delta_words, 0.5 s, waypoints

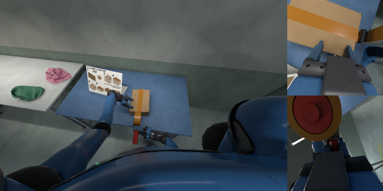R -65 741 193, -95 8 30, -2 94 -33, 26. L -114 808 453, 64 76 5, 7 0 -100, 75. Base. Head -12 56. Camera 931, 0 83 56, 100 0 0

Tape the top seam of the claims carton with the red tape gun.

R left 1 up 1 away 4 tipaway 0 close 26 L down 10 away 1 tipleft 1 open 1 B500500500
